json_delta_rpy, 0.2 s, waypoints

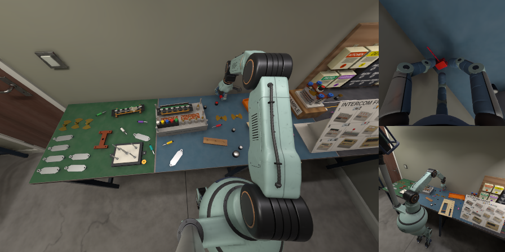R 661 -87 28, 15 0 -99, -49 87 -8, 30, tips 0 -23 146, 20 11 146, -20 12 147. Base. Head -5 60. Camera 35 204 713, 50 -4 -87, -9 -100 0

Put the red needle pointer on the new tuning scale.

{"arm": {"position": {"x": 0.8, "y": 0.0, "z": -7.9}, "rotation": {"roll": 0.2, "pitch": 0.1, "yaw": 0.1}, "thumb": {"thumb_x": 0.0, "thumb_y": -0.2, "thumb_z": 0.1}, "index": {"index_x": 0.3, "index_y": 0.3, "index_z": 0.1}, "middle": {"middle_x": 0.0, "middle_y": -0.4, "middle_z": -0.6}}, "head": {"pan": -0.2, "tilt": -0.2}}
